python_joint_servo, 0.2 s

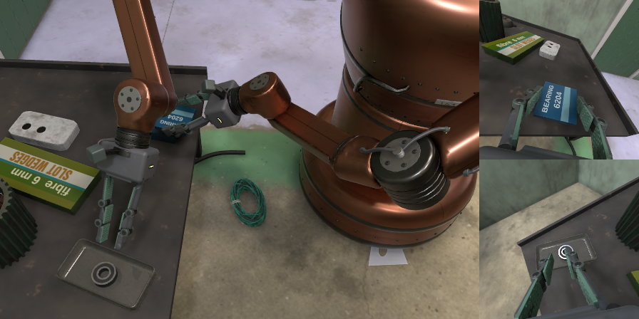R joints 32 94 -46 120 8 -31 -94, 711 -417 111, 68 8 -73, 12 -99 0, 29. L joints 91 -13 -108 77 -5 -40 -88, 364 -501 75, 16 -84 -52, -97 -23 7, 80. Torso joints 9. Camera 951 -13 861, -54 -29 -79, -47 88 0
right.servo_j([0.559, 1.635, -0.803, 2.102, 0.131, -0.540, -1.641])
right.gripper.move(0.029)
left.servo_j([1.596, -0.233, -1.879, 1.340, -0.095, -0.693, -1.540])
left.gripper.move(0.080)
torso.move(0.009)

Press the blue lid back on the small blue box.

right.servo_j([0.442, 1.739, -0.733, 2.169, 0.045, -0.508, -1.511])
right.gripper.move(0.050)
left.servo_j([1.544, -0.292, -1.856, 1.184, -0.154, -0.583, -1.511])
left.gripper.move(0.077)
